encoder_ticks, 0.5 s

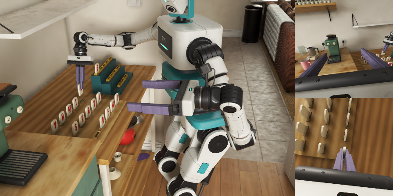R joints 51 51 -40 90 -101 90 -36, 530 -283 94, 16 32 -93, 90 -44 0, 7. L joints -12 39 72 116 -66 83 -32, 363 452 366, 85 -52 -7, -52 -85 5, 128. Torso joints 351. Base. Camera 529 1238 760, -21 -87 -45, -97 25 -3
2630,2629,1590,3077,895,3069,1634,7,1915,2496,2873,3365,1294,2994,1689,128,351,0,0,2048

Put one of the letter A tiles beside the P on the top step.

2675,2756,1666,3142,1020,3178,1631,0,1915,2496,2873,3366,1294,2994,1689,128,351,0,0,2048
